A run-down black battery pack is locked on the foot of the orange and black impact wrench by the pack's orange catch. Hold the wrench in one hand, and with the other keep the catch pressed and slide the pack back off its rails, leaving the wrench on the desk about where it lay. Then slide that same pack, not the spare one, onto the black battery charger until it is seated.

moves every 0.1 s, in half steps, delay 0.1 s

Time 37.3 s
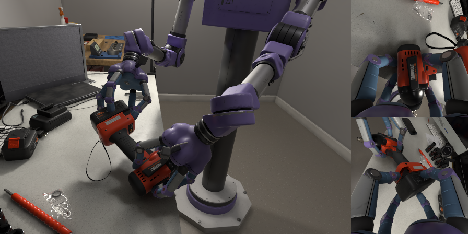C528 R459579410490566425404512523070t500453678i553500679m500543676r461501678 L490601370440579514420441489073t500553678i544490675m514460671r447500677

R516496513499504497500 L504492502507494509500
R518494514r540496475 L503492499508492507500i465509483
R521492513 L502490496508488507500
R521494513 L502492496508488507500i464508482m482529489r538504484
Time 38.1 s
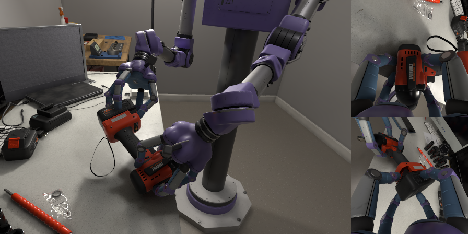C528 R463579413484565426405509529068t500455678i552500678m500542676r461500678 L490601371441579514420442487073t500551678i547491677m520459672r451495676

hold
R500496500 L497492492508490507500
R491498494i456498478m501464484r541494473 L497494490507492509500
R486500488 L499494493507494509500
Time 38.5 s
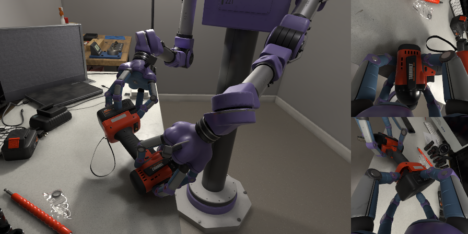C528 R463579412484565426405510528068t500455678i552500678m500542676r461500678 L490600371440579514420441487073t500551678i547491677m520459671r451495676

R482502486 L500494496507498509500
R482502486 L501492498506500511500
R486502488 L502492501504502510500
R492500493
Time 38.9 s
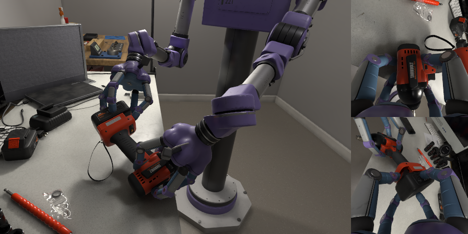C528 R459579409488565425404512526067t500455678i551500678m499542676r461500678 L490601370439578514420441487072t500551678i546491676m517460671r450499677

Rm503465484
hold
hold
Rt499524490i467498486m503473490r533497482
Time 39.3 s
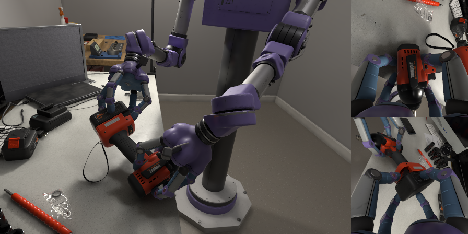C528 R459579409489565425404513525067t500455678i551500678m499542676r461500678 L490601369440579513420441487072t500551678i546491676m517460671r450500677

Rt500509497i488499496m501491497r512498495
Rt500499500i501500500m500501500r499500500
Rt500496500i503500500m500503500r497500500
Rt500495500i505500500m500506500r495499500
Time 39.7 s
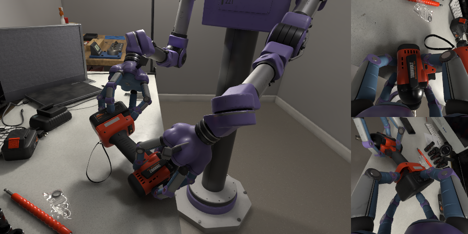C528 R459579409489565425404512525069t500453678i553500678m499542676r459501679 L490601369439579513420441487072t500551678i546490676m517460671r450500677

Rt500492500i507500500m501511501r486499499
Rt500492501i505500501m501509502r484499500
R500500500t500492501i499500500m501507502r489500500
Rt500489501i501500500m501508501r492500500
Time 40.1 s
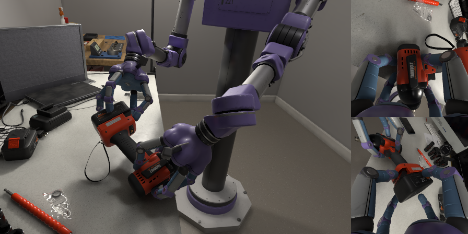C528 R459579409489565425404513526087t500445678i559500679m499552678r445500678 L490601370439578513421440488072t500551678i546491676m517460671r450499677

Rt500490501m501507501r496500500
Rt500494500
Rt500502500
Rt500499500i506500500m500506500r495500500
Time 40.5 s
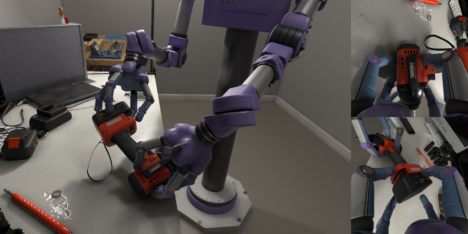C528 R459579409489566425404513526104t500435679i559500679m500559679r440500679 L490601370439578513421440489072t500551678i546491676m518460671r450499677

Rt500499500
Rt500498500
hold
hold
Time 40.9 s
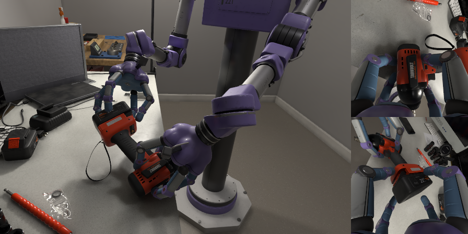C528 R459579409489565425404513526109t500435679i564500679m500564679r436500678 L490601370439578513421440489072t500551678i546491676m518460671r450499677

R500500500502498496500
R498500499504496491500
R494502498505494487500
R494502500506494485500
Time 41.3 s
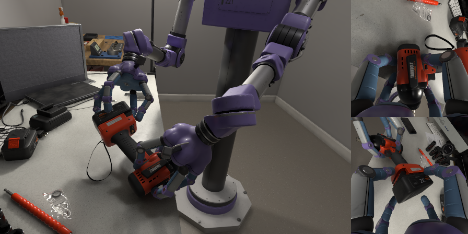C528 R459580408493567426404517524110t500435679i565500679m500564679r436500678 L490601370439578513421440489072t500551678i546491676m518460671r450499677

R496502500505494487500
R497498501505496489500
hold
hold
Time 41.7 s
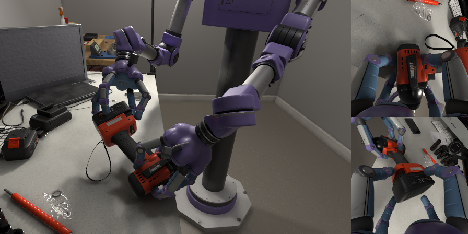C528 R458580408501570428405524522110t500435679i565500679m500564679r436500678 L490601370439578513421440489072t500551678i546491676m518460671r450499677

hold
R503502503497500503500
R506504507494502504500t500501500i499500500m500499500r501500500
R509504510493504506500t500507499i491500499m500490499r509500499
R508502507t500501500i499500500m500499500r501500500
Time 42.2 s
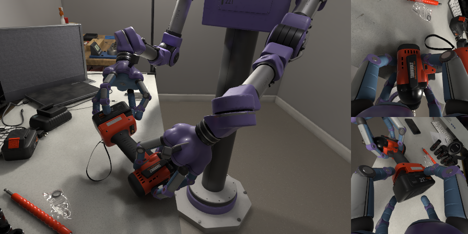C528 R458581409500569427405523522110t500435679i565500679m500564679r436500678 L490601370439578513421440489072t500551678i546491677m518460671r450499677

R505500504497502503500t500509498i487500498m500487497r513500498
Rt500499501i502500501m500503501r497500501
Rm500503501
Rt500504501i502500501m500497501r503500501
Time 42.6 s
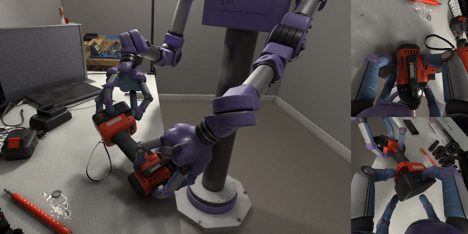C528 R459581410497567426405522523094t500442678i557500678m500555677r444500678 L490601370439578513421440489072t500551678i546491677m518460671r450498677

Rt500512500m500488500r511500500
Rt500513500i500501500
Rt500513500m500488500r512500500
Rt500500499m500488500r512500500
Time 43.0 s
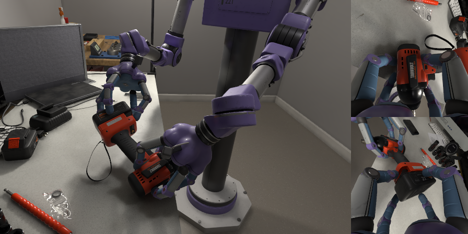C528 R459581410497567426405522523082t500449679i559500679m500550679r449500679 L490601370439578513421440489072t500551678i546491676m518460671r450499677

Rt500498499m500500499r512500500
Rm500500499r512500500
Rt500503500i499500500m499496499r500500499
Rt500515496i480500496m499477493r516500493
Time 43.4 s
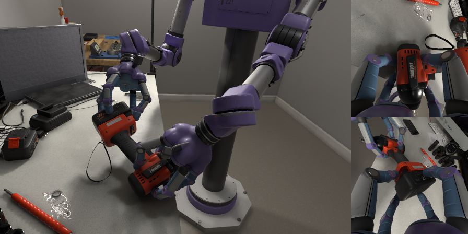C528 R459581410497567426405521523080t500448679i560500679m501548679r460500679 L490601370439578513421440489072t500551678i546491677m518460671r450499677

Rt500527490i462500487m499460483r531500482
Rt500535484i452500479m500449472r543500473
Ri455500480r542500474
Rt500533485m501452474
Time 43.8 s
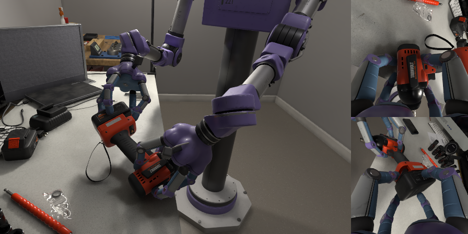C528 R459581410496567426405520524074t500452678i556500679m499545678r462500678 L490601370439578513420441489072t500551678i546491676m518460671r450499677

Rm502455476
Ri456500480m502457478
hold
Rm502459480
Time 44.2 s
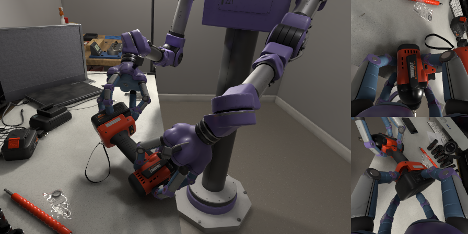C528 R459581410495567426405519525070t500452678i555500679m499542676r462500678 L490601370440579513420441488072t500551678i546491676m518460671r450499677

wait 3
Ri456499480m501459481r542499473
hold
hold
R502498501499494493500
R498496504499492493500 Lr538500482
R496496505499492493500
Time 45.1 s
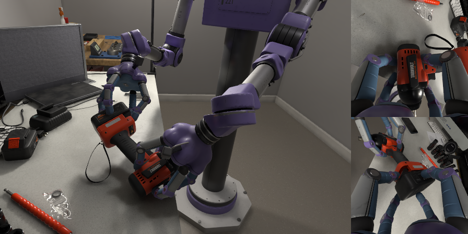C528 R459581410495567426405519524069t500452678i555500679m499541676r462500678 L490601370440579513420441488071t500551678i546490676m517460671r450499677

R496496505499492491500i456499480m501461482r543499473
hold
hold
hold
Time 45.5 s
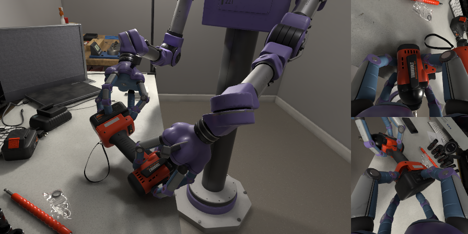C528 R458581410496567426405520524069t500452678i555500679m499541676r462499678 L489601370440579513420441488071t500551678i545490676m517461670r450500677

R506498502499500497500 Li465511483m483527492r539498482
R506498500498506499500
R506498500499508502500i456497479m502463482r543498472 Li464510483m483528491r539500482
R504498500499508502500
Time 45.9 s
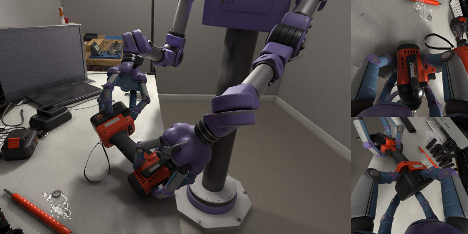C528 R458581410492567426406519528065t500454677i554500678m499538676r462500678 L490601370440579513420441488071t500551678i545490676m517460671r450500677

Rm501465484
hold
Rt499530486m501467484r544496471
hold
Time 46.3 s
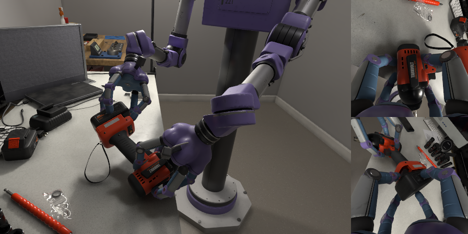C528 R459581410489567426406517530063t500455677i553499678m499537676r462500678 L490601370440579513420441488071t500551678i545490676m517461671r450500677

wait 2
R504498502
R509496506
R513494510499502497500t499530486m501468485r545495470
R516492513 L503492503507500509500
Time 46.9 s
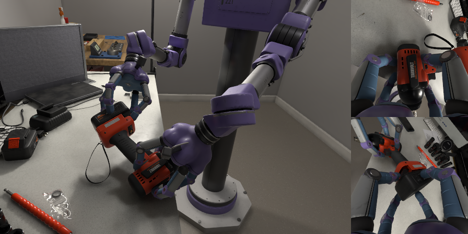C528 R459581411488567427406517530063t500455677i553499678m499537676r462500678 L490601370440579513420441488071t500551678i545490676m517460671r450500677

R520490515499500497500
R520490515499500497500
R521490513 L502490496i464509482m482529490r538502483
R517490511 L500490494508494507500
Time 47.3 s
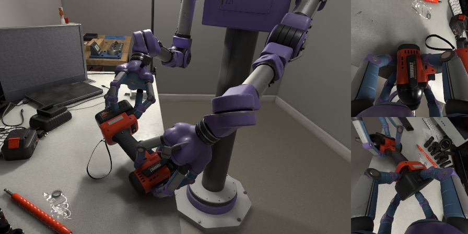C528 R462580413485567427407515534063t500455677i553499678m499537676r462500679 L490601371440578515420440490071t500551678i546491677m518460671r451498677

R511492509t499531486i458499480m502469487r545494470 Li463509482m480529489r537504483
hold
Rt499532485r546494469
R506494507
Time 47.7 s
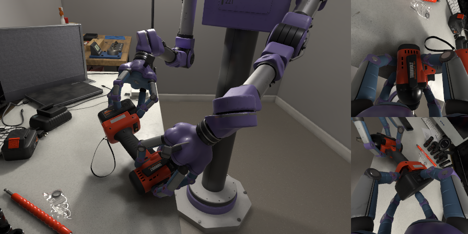C528 R463579414483567427407515535064t500454677i553499678m499537676r462500679 L490601371439578516421440491071t500551678i546491677m519460671r451497677

Li463508481r536506483
hold
Rt499532485m502470488r545494469
R507494505500494496500
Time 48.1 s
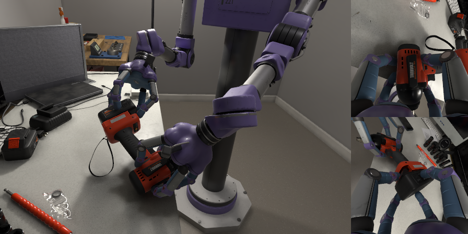C528 R463579414483567427408515535064t500454677i553499678m499537676r462499679 L490601371439578516421440491071t500551678i546491676m519460671r451498677

R509494506499498497500 L500494494507488505500
R509494506498500499500 L500492494507486503500i463507482m479529489r536507484
R510496508497502501500t499532485m502471488 L500494496507486503500
R510494508497504503500 L499492493507486503500
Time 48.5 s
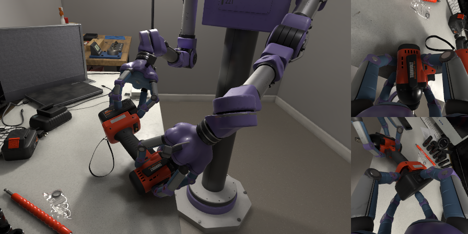C528 R464579414480566428408513537063t500455677i552499678m499537677r462500679 L490601371439578515421440490071t500551678i546491677m519460671r451498676

R511496509t499530486i459498481m503470486r547492468 L500492496
R511494509498502499500t499530486 L500490496507488503500
R511494511t499529486i460498481r545491469 L500490496507488503500
R513492512500502500500t499529486 L501490498507488503500
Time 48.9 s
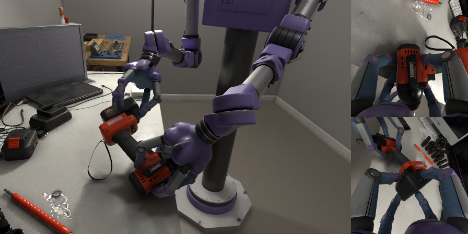C528 R466578415477565428409512540061t500457676i552500678m499537678r462501678 L490601371440579513420441488071t500551678i546490676m519460671r451499677

R511492509t499529486
R510494508t499529487 L500492496
Rt499529487r545490469 L500492496i463506481m478529489r536508484
Rt499529487m502471486
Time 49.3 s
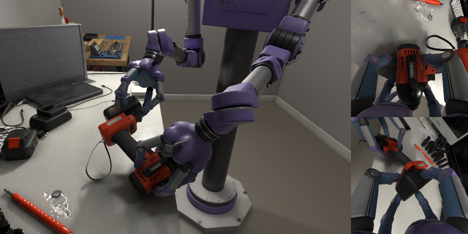C528 R468578416476565428409511540061t500457676i552500678m499537678r462501678 L490601371440579512420441487071t500551678i546490676m519460671r451498677

R503496503t498529487
Rt498529487
Rt498529487
R503494508t498529486i461498481 L497490497
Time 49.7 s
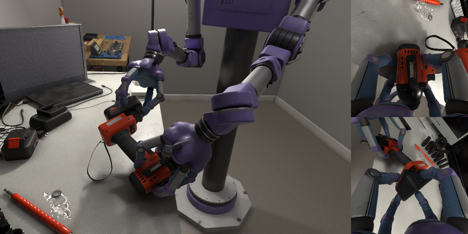C528 R468578417476565428409511540061t500457676i552500678m499537678r462501678 L490601371440579512420441487071t500551678i546490676m519460671r451498677

R503492510501500498500t498529486r545489468 L493490497509490504500
R503488514t498529486 L488488497
R502486516501500498500t498529486 L486488497510490502500
R503486519t498529487r545489469 L486488498510490502500
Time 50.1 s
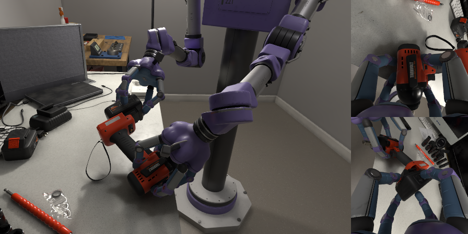C528 R468577418476565428409511540061t500457676i552500678m499537678r462501678 L489601371440579512420442486071t500551678i546490676m519460671r451499677

R501486518502500496500t498529487m503472486r544489470 L486488498510490502500
R501484513t498529486i462497482m504472486 L487488501
R500484511501498498500t498529486m505472486r544489470 L488492504506494500500
R499486513t498529486 L493494501i468509483m485530487r539502483
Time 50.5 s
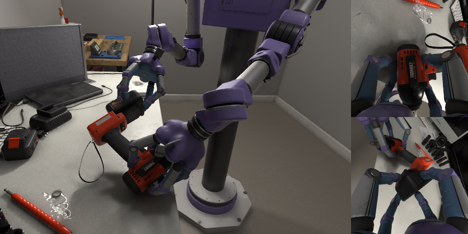C528 R468574421477567429409512540060t500457676i551501677m498537678r462500678 L485599371440579512420443482071t500551678i543488676m514460672r449503677

R496486516t498529487 L496494500i469510484r539500483
R492480525t498529487
R485476533t498529487i463497483 Li469511484m487530487r539499483
R478478538t498529487 L502494501
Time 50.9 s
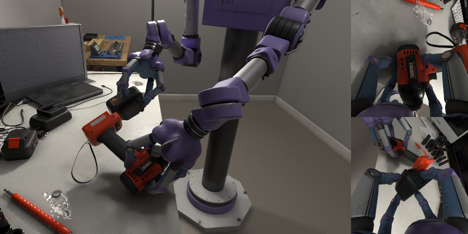C528 R467572425478567429409513540060t500457676i551501677m498537678r462500678 L484599371441580512420444480071t500551678i542487676m513460672r449504677

R472480536t498529487m506472487 Li469512484r539498483
R475482531t498529487
R480484522t498529487
R490490513t498529487r544489469 Li469514484m488530487r539497484
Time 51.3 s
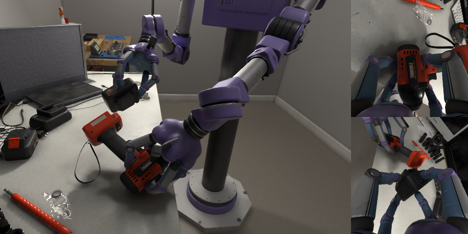C528 R462568432478567429409513540060t500457676i551501677m498537678r462500678 L484599371441580512420444480071t500551678i542488676m513460672r449503677

R495494507t498529487
Rt498529487
Rt498529487i463496483m506473487r544489470
Rt498529487
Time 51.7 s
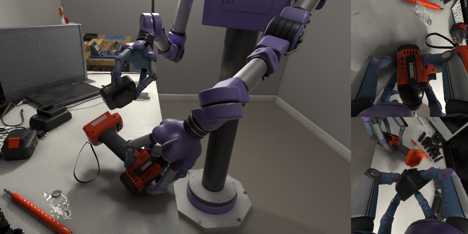C528 R461567434478567429409513540060t500457676i551501677m498537678r462500678 L484600371441580512420444480071t500551678i543488676m514460672r449502677

Rt498529488 Li468515484m488530487r539496484
R499496502499500502500t498528488
R493500506501498507500t498529487 L503494499500504504500
R482506512504496512500t498529486r544488469 L503496497494508504500
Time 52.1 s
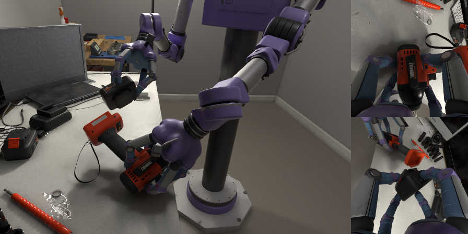C528 R461567433478567429409513540061t500457676i551500677m498537678r462500678 L484599371441580512420444480071t500551678i543488676m515460671r450501677

R467514523510494519500t498529487 L505496493489512506500
R452518532515492528500t498529487 L504498495484516507500i467516483m488531486r538496484
R442520537519490532500t498529487 L506498491481520505500
R438520542522490535500t498528487 L506500491479522504500
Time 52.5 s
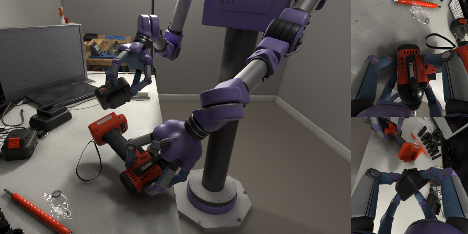C528 R455570437474568432407501537061t500457676i551500677m498537678r462500678 L484600370441580510419442490071t500551678i543489676m515460671r450501677

R434518544522490535500t498528487 L506500491481522505500
R434516544522490535500t498528487m506474487 L507500492481520505500
R432512546522490535500t498528487 L507500492479520504500i467516483r537495484
R433512548524492536500t498528488 L506500491479522504500
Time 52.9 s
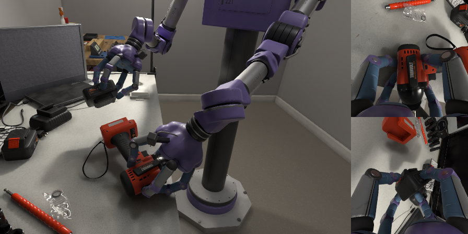C528 R439575447460571442408469526061t500457676i551500677m498537678r462500678 L486601368441580505421441515071t500551678i543489676m516461671r450501677

R432510550524492536500t498528488m506475488 L506500491481520503500
R432508550525490534500t498528488r544488469 L507502492483518504500
R431506552523490533500t498528488m505476489 L508502497486516503500
R434506551523490533500t498528488 L506500496490512503500
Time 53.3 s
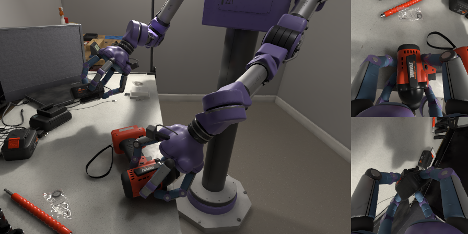C528 R424578457446569451418444511060t500456677i551499677m499536677r462500678 L486603366440580501426444537071t500551678i544489676m516461671r450500677

R434506551525490534500t498528487r545488468 L503496497495508502500i466517483
R436508552526488532500t498528487 L501504498490504492500t500478492i472509487m495524490r529496490
R440512547523486529500t498528487 Lt500493498i491504497m497509498r510499498
R445516540518482525500t498528488 Lt500502500i501501500m500500499r499500500
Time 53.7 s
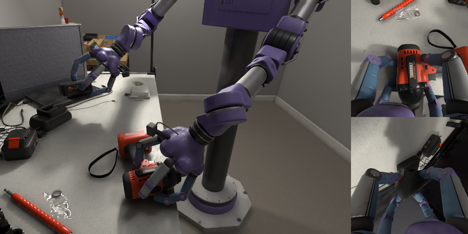C528 R410580468434563459433426492060t500456677i551499677m499536677r462499678 L487604365441581497428449547071t500551677i544488676m516460672r450500677

R456518528512480518500t498528488 L504504500501500498500t500504501i503501500m500498499r497501500
R467520517508478512500t498528488m504477490r545488468 L502498501t500506501i505502500m500496499r496500500
R475518507504478506500t498528488 Lt500519501i524505501m496477504r484500500
R484516502501478503500t498528488 L501494503t500521501i528510502m488472506r480502500
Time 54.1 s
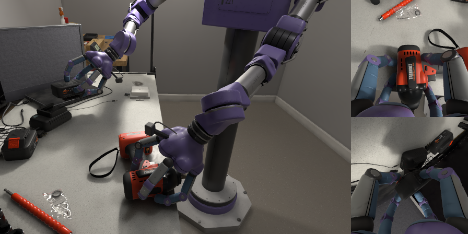C528 R400584474432558455447419475060t500456677i551498677m499535677r462499678 L487604365442581497427450547078t500554678i547488676m516457672r445498678

R491510501500484500500t498528488m504478490 L501494503t500513501i520509502m489477506r480503500
R496506500498490499500t498528488 L501498503t500503500m489489503r491501500
Rt498528488 L505502504t500498500i501503500m495490502r501500500
R500500500500498500500t498528488 L504500506m493489502
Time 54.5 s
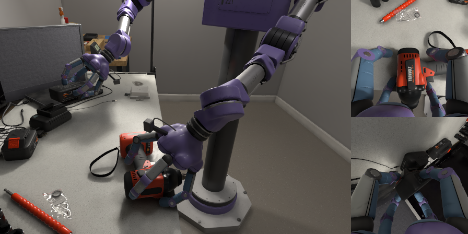C528 R397587474438558448450419469060t500456677i552498677m499535677r462499678 L486602365442581496427450548116t500573679i571498679m509437677r425500678

Rt498528488i464498483 L504500506m493489501
Rt498528488 L502498505i500501500m492489501
R500498500t498528488 L503500503m491491500
Rt498528488 L503500503m492492500
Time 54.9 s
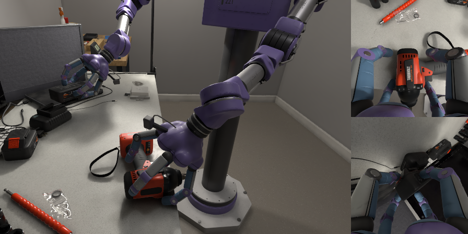C528 R397587474439559447451419468060t500456677i552498677m499535677r462499678 L486601365442582496427451548121t500571679i571500679m502430679r428500678

Rt498528488i464497483 Lr502501500
Rt498528488 Lr502501501
Rt498528488
Rt498528488 Lm498496500
Rt498528488 L503504503m498497501r503501500
R498502499498498504500t498528488 L506500502m499497501
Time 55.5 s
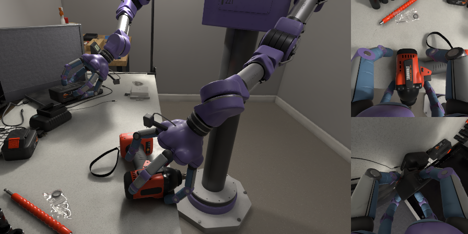C528 R397587474439559447451419468060t500456677i552498677m499535677r462499678 L486600366443582497427451548124t500571679i571500679m497427679r428499679

R496506498499496508500t498528488 L509494504m499498501
R494510500500492506500t498528487m503479490 L516486504m500499500
R494510500499490502500t498528487 L522476505m502502500r500501500
R492508499500488500500t498529487 L532466502m503504499r499500500
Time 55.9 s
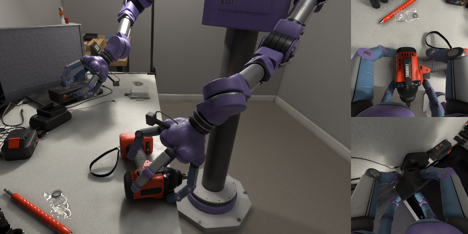C528 R396589474438557445454418466060t500456677i552498677m499535677r462499678 L488598366443582497427451547126t500571679i571500679m497425680r430500679

R494508500500488500500t498529487 L543460500
R494504500499490502500t498529487m503479491 L557454493
R494502498499492502500t498529487 L569450489m501501500
R494498493500494500500t498529487 L580450485
